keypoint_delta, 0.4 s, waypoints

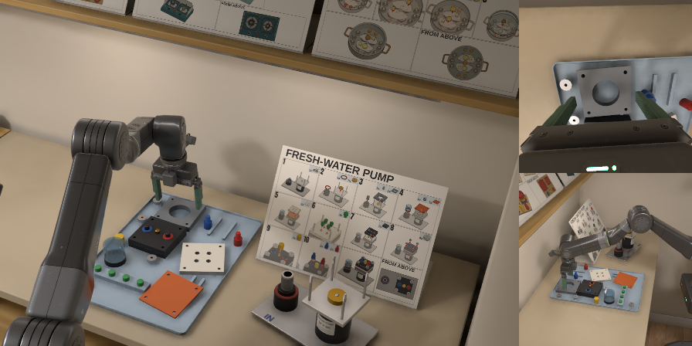R -179 1161 1585, 6 100 4, 93 -4 -35, 110. Base. Camera 1219, 2 56 83, 100 -4 0

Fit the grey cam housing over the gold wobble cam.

R503525501499499501499500499
